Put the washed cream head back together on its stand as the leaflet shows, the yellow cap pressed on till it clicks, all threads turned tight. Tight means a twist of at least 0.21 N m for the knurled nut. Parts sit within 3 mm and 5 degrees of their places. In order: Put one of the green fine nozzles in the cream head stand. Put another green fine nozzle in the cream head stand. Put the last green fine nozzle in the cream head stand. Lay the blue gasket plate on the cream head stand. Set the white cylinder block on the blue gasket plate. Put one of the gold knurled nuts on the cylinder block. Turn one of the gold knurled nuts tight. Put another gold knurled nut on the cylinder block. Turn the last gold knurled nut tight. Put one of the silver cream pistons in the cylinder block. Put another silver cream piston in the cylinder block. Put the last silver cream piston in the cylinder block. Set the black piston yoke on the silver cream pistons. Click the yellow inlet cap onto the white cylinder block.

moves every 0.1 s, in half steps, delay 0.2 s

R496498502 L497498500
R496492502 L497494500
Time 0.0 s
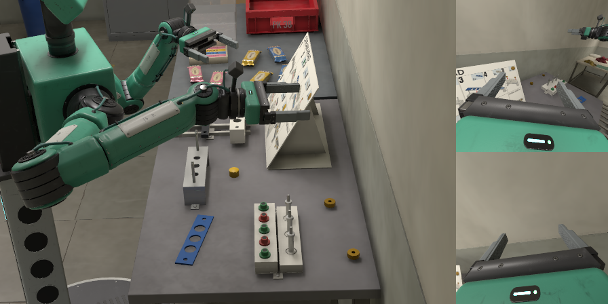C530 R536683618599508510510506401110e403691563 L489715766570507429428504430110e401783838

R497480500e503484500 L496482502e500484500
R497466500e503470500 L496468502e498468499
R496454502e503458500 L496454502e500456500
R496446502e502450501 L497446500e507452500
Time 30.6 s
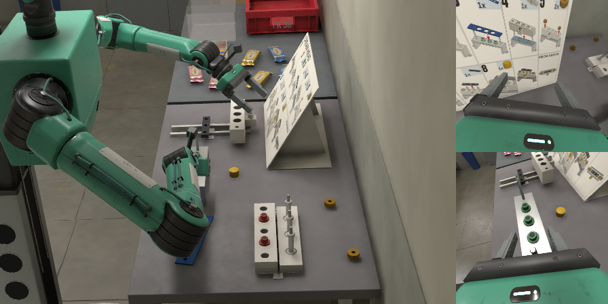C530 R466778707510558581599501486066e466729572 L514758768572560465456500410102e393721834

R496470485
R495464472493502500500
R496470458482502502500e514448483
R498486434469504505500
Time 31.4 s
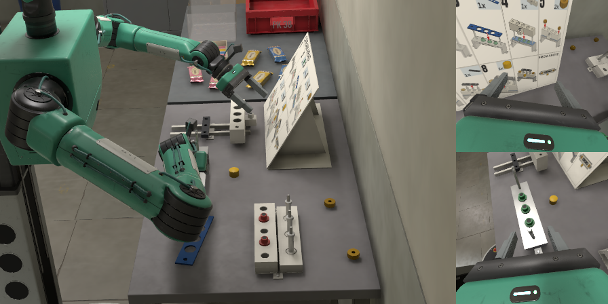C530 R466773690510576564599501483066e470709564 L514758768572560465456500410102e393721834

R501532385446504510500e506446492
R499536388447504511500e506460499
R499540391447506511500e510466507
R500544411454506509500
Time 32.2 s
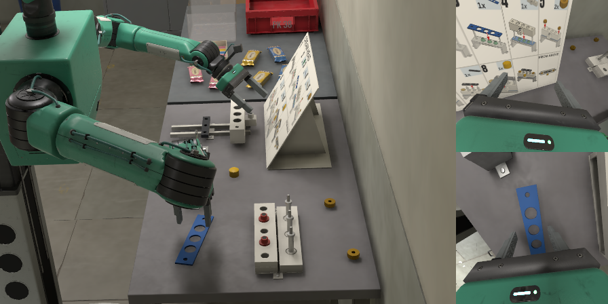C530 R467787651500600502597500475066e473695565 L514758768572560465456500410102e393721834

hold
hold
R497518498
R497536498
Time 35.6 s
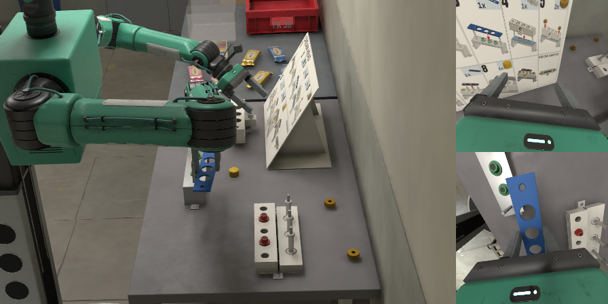C530 R476762684500600500599500488045e485681595 L514758768572560465456500410102e393721834

R464486598500494500500e504496601
R462498591501494498500e498506595
R464512570503494500500e496520574
R476524544e495522551
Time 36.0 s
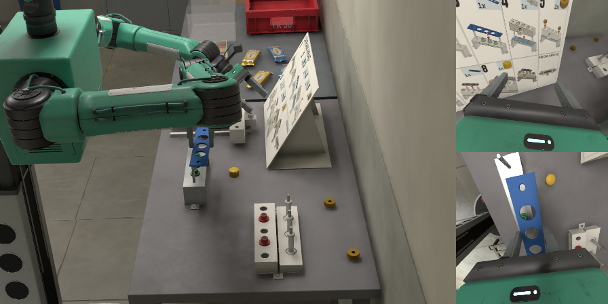C530 R470757708499600499600500493045e487680623 L514758768572560465456500410102e393721834

R487524518501498498500
R495514504500498500500
hold
hold
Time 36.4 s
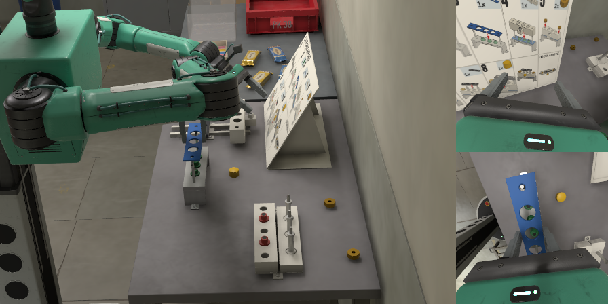C530 R466762717500600499600500496045e486683630 L514758768572560465456500410102e394721834

hold
R497502498
R497508498
R497512498
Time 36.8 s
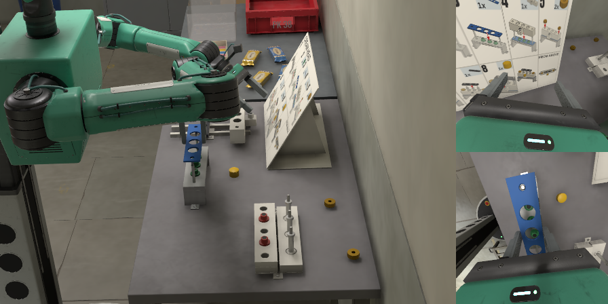C530 R466762717499600499600501497045e486684630 L514758768572560465456500410102e393721834

R498516499
R500528497
R500538497
R497544498
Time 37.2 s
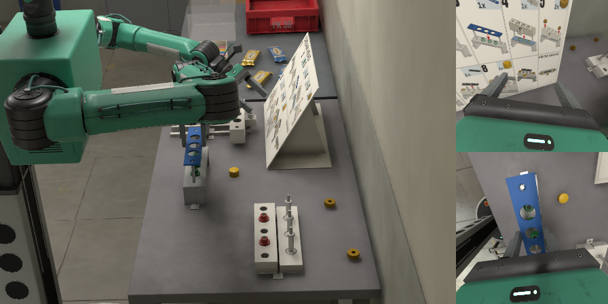C530 R466766717499600499600501497045e486686630 L514758768572560465456500410102e393721834

R497546498
R498544499
R498534499
R497526498
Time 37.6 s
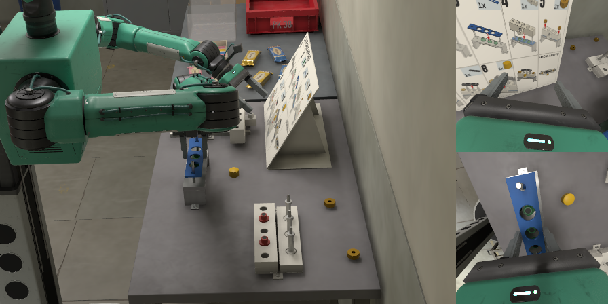C530 R466776717499600499600501496045e486692631 L514758768572560465456500410102e393721834

R498518499
R498510499
hold
hold
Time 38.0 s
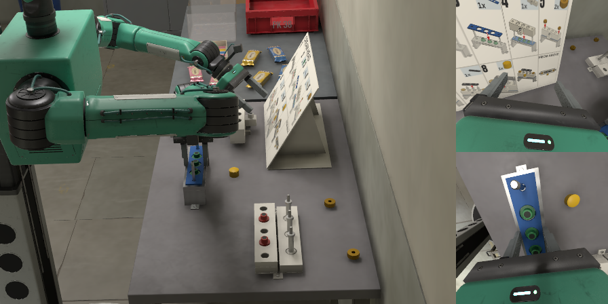C530 R466781717499600499600501497045e486695632 L514758768572560465456500410102e393721834

Le506486505
Le515460513
Le520446517
Le519448514
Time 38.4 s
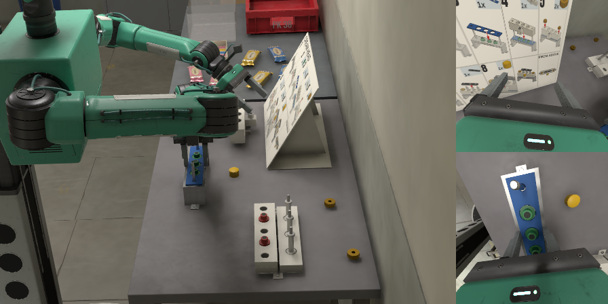C530 R466781717499600499600500497045e486695632 L514758768572560465456500410102e395717835

Le519450511
Le516458509
Le515466506
Re500496503 Le515472503
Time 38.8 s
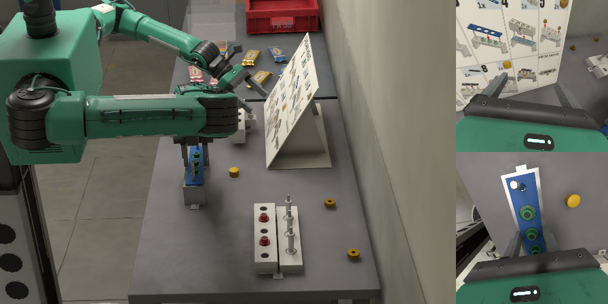C530 R466781717499600499600501497045e486695632 L514758768572560465456500410102e398706838

Le513476502
Le510478503
Le512482501
hold
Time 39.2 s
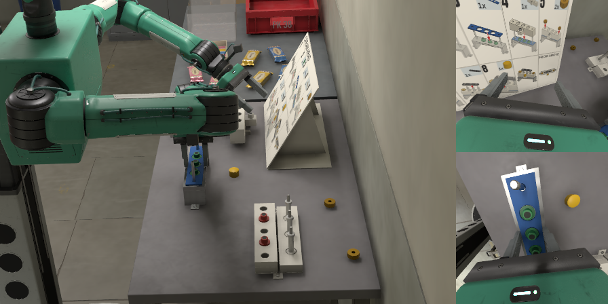C530 R466781717499600499600501497045e486694632 L514758768572560465456500410102e400700839

hold
hold
hold
R500500497500500500511 L496492502503484507500e507498500
L496486512507466515500e514506498
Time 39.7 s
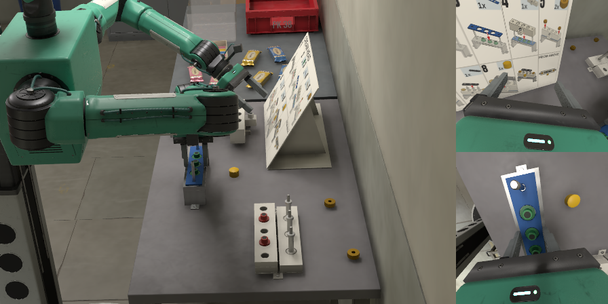C530 R466781717499600499600500497045e486694632 L514758768572560465456500410102e401699839

L493488527508450523500e518518496
L486500539506440529500
R497500498 L482508546503432530500
R497496498 L480516545501432530500
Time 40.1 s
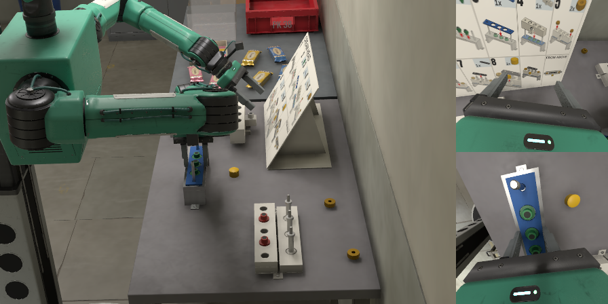C530 R466781717499600499600501497045e486694632 L513756771571568482477499403102e403700838

R498476499 L480520542497432532500
R500452497503502500500 L479522539492432531500
R501432488511508498500 L479524536489432529500
R504420478518514498500 L477524532486432527500
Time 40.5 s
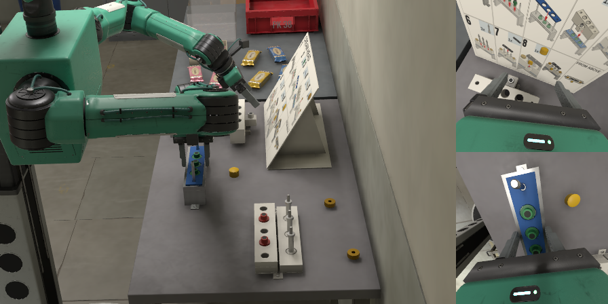C530 R466778717499600500600501496056e486692631 L509760782551584516532499405102e412710834

R510422455521518498500 L477524528481432526500
R515436434524520498500 L480524525481434523500
R521452416524520498500 L481526523478434521500
R524466409522520496500e483490362 L483528520474434516500
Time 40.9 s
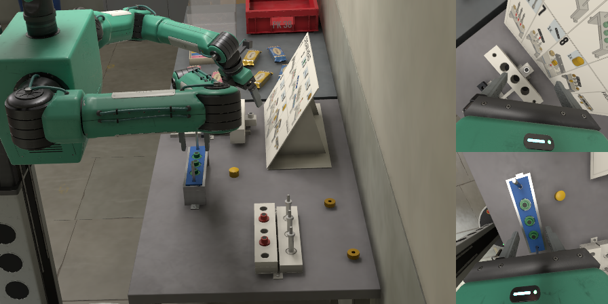C530 R468762711502599513599500486056e487685612 L505766789523594523574499433102e418716831

R525480404524520495500e471496359 L484530516472434512500
R523488403522520494500 L486530512473436510500
R524494402522520494500 L491526506478448506500
R527498401523520492500 L496520499483462503500
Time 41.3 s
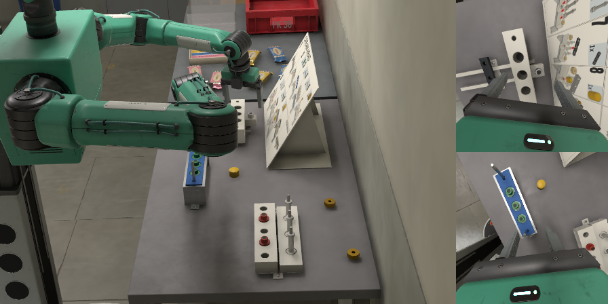C530 R474756691508595529596501471056e482684582 L502773794503599510597499475102e416719831

R528502399521520491500 L498510496490478500500
R525504400521518491500
R527506401523518489500
R527508401521520488500
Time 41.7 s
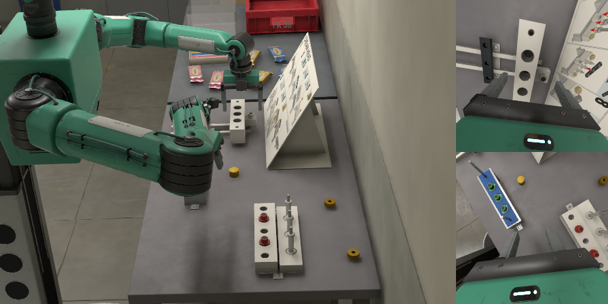C530 R479756673517590541591501459056e471688560 L501776794500600500600500499102e415720830

R528506399519520487500
R528504399519520487500
R528504399519520487500
R528504399521520485500
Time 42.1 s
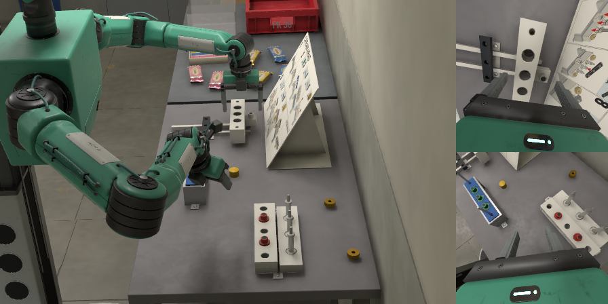C530 R486757649533579552584501445056e441693531 L501776794500600500600500499102e415720830

R528504399519520484500
R526504403516520484500
R522502422514516488500 L499498502
R515500444510510490500 L499498502
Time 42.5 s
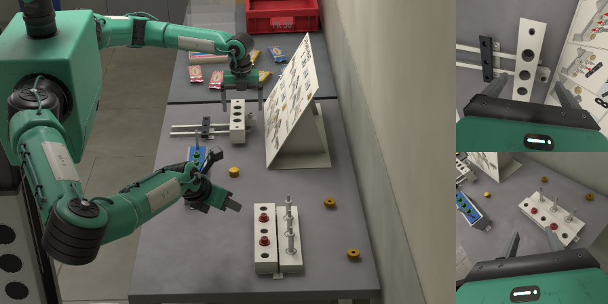C530 R491758630547568556576501435056e423693522 L501776794500600500600500499102e415720830

R508498471505506494500
hold
R500498500500500500500
R497498500
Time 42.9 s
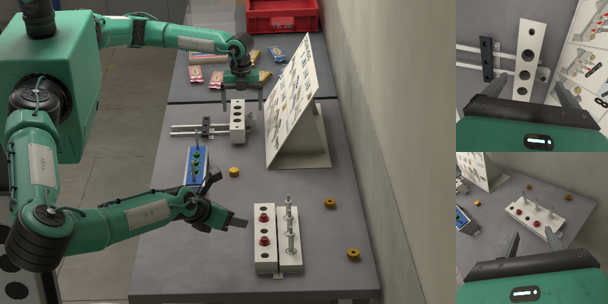C530 R495759618557560556570501429056e411693518 L501776794500600500600500499102e415720830

R497498500
hold
hold
R499498502
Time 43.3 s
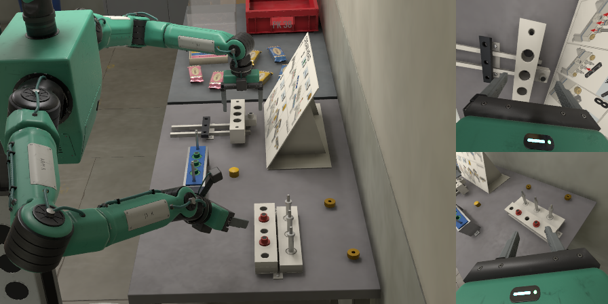C530 R495759618556561556570501429056e411693518 L501776794500600500600500499102e415720830

R498498503
hold
hold
hold
L499516502
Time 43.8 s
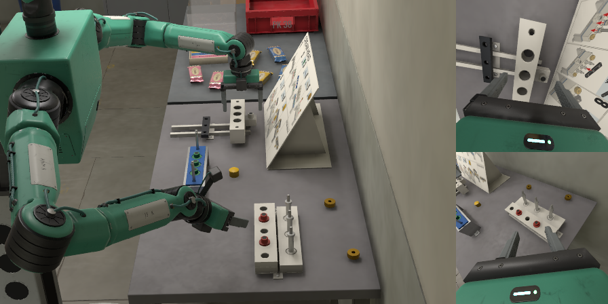C530 R495759618556561556570501429056e411693518 L501776794500600500600500499102e415720830

L499534502
L499542502
L500540500e504510495
L498534499
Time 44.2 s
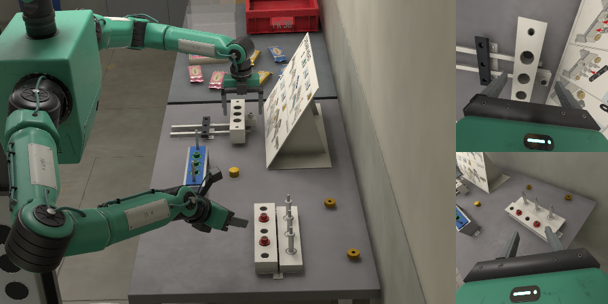C530 R495759618556561556570501429056e411693518 L501782794500600500600500499102e415722830

L498524499501500498500
L496512499
hold
hold
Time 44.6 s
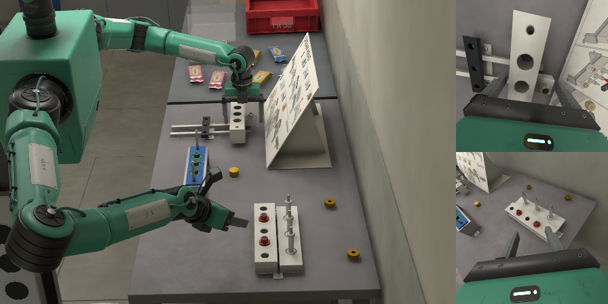C530 R495759618556561556570501429056e411693518 L501788794500600500600500499102e415723829

hold
L500498500500500500460
L500498500500500500460
L498498499500502500460
L498498499500500500490
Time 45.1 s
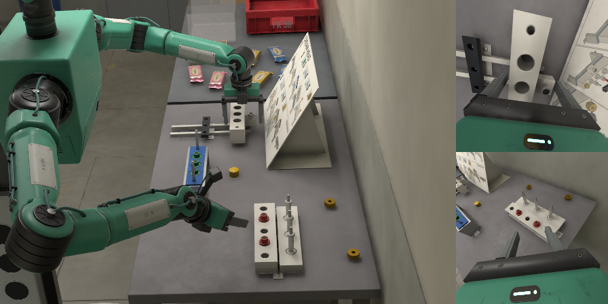C530 R495759618556561556570501429056e411693518 L501788794500600500600500499083e415723829

L498496499500502500490
L495480494500512500490
L491464486500526500500
L482450470500546500500
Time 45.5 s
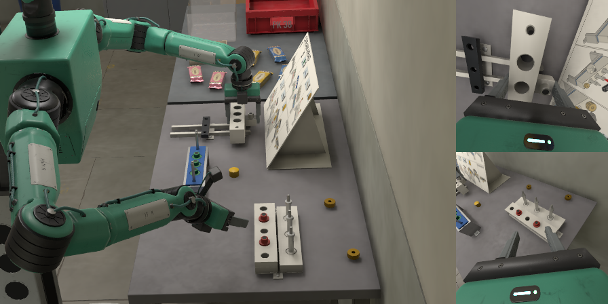C530 R495759618556561556570501429056e411693518 L501788794500600500600500497083e415722829

L474446454500562500500
L469448443500568500500
L466452438500570500500
R498500499 L466458438500570500500
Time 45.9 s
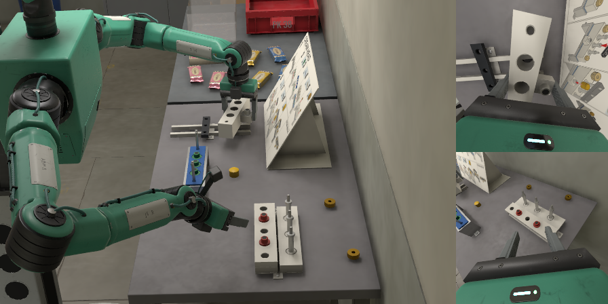C530 R495759618556561556570501429056e411693518 L498779787501600500592499461083e415719831

L466460438500572500500
L465462435499572502500
L465462435499572502500
L467462437500570500500
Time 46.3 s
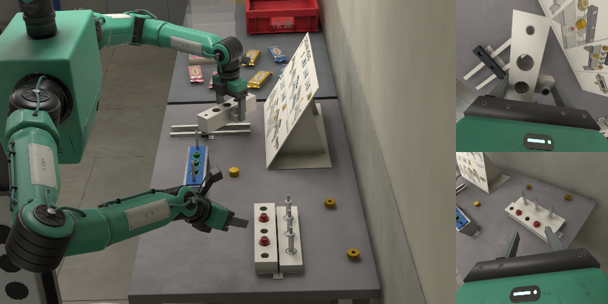C530 R495759618556561556570501429056e411693518 L491771773501600500559499419083e417718831

L465464435500570500500
L462464436500572500500
L464464434500572500500
L465466435500572500500
